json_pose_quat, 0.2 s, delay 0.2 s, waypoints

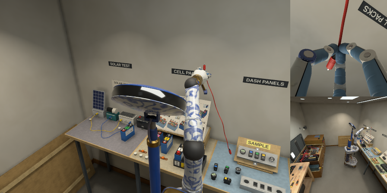R 502 85 679, 100 1 -9, -1 100 2, 0, tips 0 -9 147, 9 5 148, -2 5 146. Base. Camera -690 -187 1114, 78 45 -44, 48 -88 -6
{"arm": {"position": [0.502, 0.085, 0.679], "rotation": [0.676, 0.003, 0.737, 0.008], "gripper": 0.000, "thumb": [0.000, -0.009, 0.147], "index": [0.009, 0.005, 0.148], "middle": [-0.002, 0.005, 0.146]}, "base": [0.000, 0.000, 0.000]}

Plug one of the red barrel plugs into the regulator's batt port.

{"arm": {"position": [0.485, 0.102, 0.756], "rotation": [0.727, -0.002, 0.686, 0.002], "thumb": [0.000, 0.003, 0.141], "index": [-0.007, -0.004, 0.138], "middle": [0.007, -0.004, 0.139]}}
